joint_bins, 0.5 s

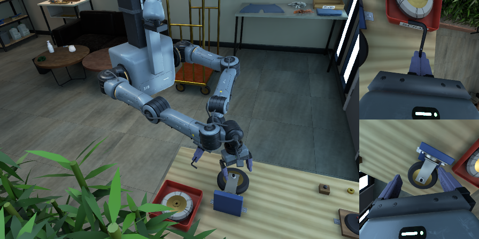R joints 80 -6 0 16 -54 -86 -94, 731 -95 206, 15 9 -98, -43 -89 -14, 94. L joints 91 8 -101 75 -54 22 -83, 505 -115 132, -15 -50 -85, -89 -31 34, 5. Torso joints 436. Base. Camera 1129 -689 1014, -62 50 -60, 66 75 -7

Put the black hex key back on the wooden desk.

128 128 128 128 128 128 128 255 146 93 99 119 109 128 97 1 128 128 128 128
